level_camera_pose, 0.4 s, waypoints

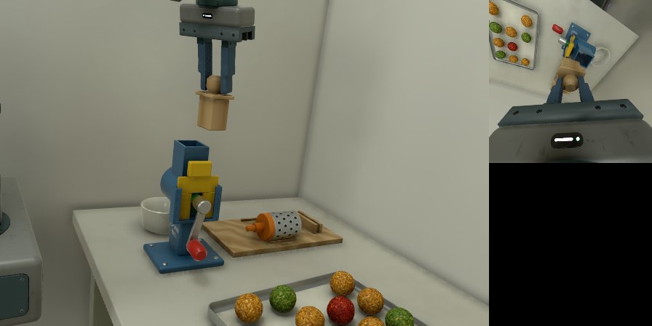R -39 57 742, 9 98 15, -86 0 52, 29. Camera 374, 3 24 97, 99 -12 0
R490514435509598515414500552029

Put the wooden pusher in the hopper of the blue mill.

R482517441511598514422500563000
